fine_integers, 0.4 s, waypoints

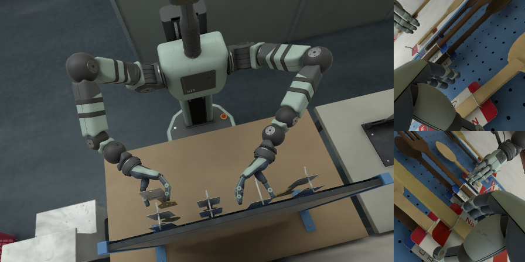R 579 -226 314, 99 3 -13, -4 100 -1, 45, tips 13 9 104, 18 70 105, 3 63 104, -11 66 102. L 639 62 302, 99 -6 -13, 6 100 0, 81, tips 13 11 103, 18 -87 105, 3 -89 106, -11 -90 102. Base. Camera 722 -81 1044, -42 3 -91, 22 97 -7
57896,-22564,31353,-385,16957,178,4490,1317,864,10427,1836,6975,10518,312,6251,10445,-1050,6556,10193,63938,6215,30212,507,16993,-481,8060,1303,1091,10291,1808,-8737,10485,347,-8918,10552,-1070,-9023,10177,0,0,0

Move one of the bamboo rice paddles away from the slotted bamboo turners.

57901,-22564,31355,-380,16959,183,2956,1350,2366,10324,1816,6030,10493,310,5990,10388,-1072,6271,10117,66232,5990,30261,435,17004,-414,6986,1303,-9,10491,1801,-8079,10563,347,-8418,10552,-1063,-8099,10185,-6,0,-1
